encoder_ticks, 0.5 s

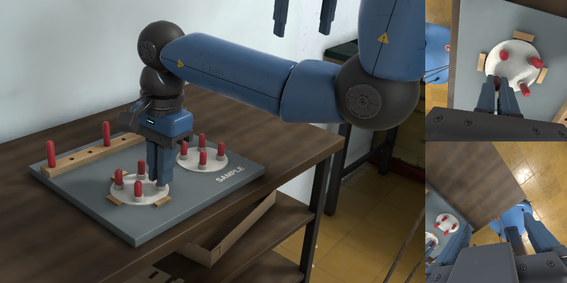R joints -34 34 81 0 -114 34, 523 80 241, 0 0 -100, 0 -100 0, 94. L joints 37 -2 97 0 -94 -97, 353 419 49, 1 1 -100, 86 50 1, 11. Torso joints 833. Base. Camera -366 614 493, 83 -33 -45, -34 -94 5
1663,2430,2966,2048,749,2433,94,2468,2022,3147,2049,980,947,11,833,0,0,2048

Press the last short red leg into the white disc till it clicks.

1662,2433,2964,2048,748,2434,94,2469,2019,3145,2050,980,946,0,831,0,0,2048
